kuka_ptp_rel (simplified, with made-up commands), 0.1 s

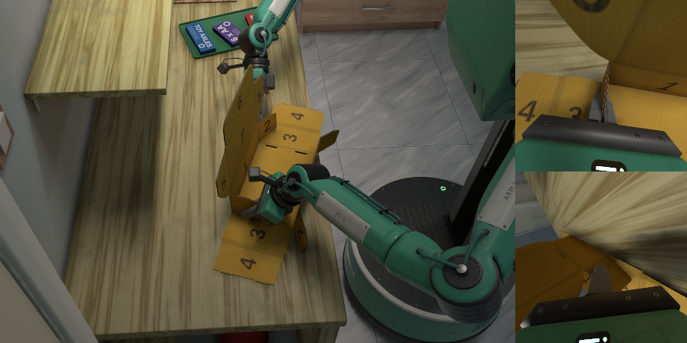R joints 77 40 -101 93 -51 35 -146, 600 -54 59, 2 79 -61, -20 -59 -78, 0. L joints 67 50 -91 106 40 -49 53, 644 199 18, 58 -22 -78, -35 -94 0, 3. Torso joints 603. Base. Camera 686 908 1048, -6 -63 -78, -100 8 0

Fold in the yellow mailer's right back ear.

R: PTP_REL {A1 3.96, A2 -0.52, A3 -5.41, A4 2.70, A5 -5.26, A6 -4.82, A7 7.30}
L: PTP_REL {A1 -0.54, A2 0.29, A3 0.25, A4 0.13, A5 -1.22, A6 0.91, A7 0.47}
L: GRIP(0.3)
